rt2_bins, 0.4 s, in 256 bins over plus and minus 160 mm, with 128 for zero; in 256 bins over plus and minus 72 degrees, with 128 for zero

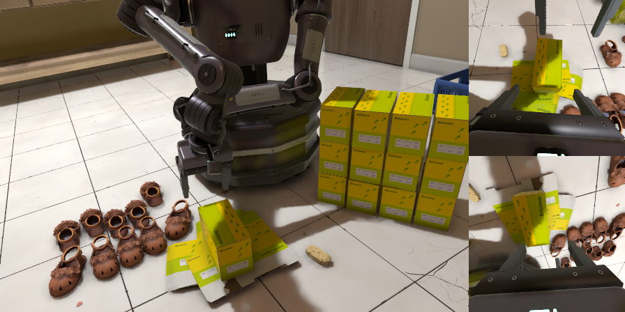R 540 -129 239, -22 -14 -96, 33 -94 7, 85. L 423 -137 187, 58 20 -79, 33 -95 0, 110. Camera 1207 -29 678, -88 -3 -48, 1 100 -9

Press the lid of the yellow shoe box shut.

0 128 128 130 128 128 128 0 128 128 131 128 128 128 1
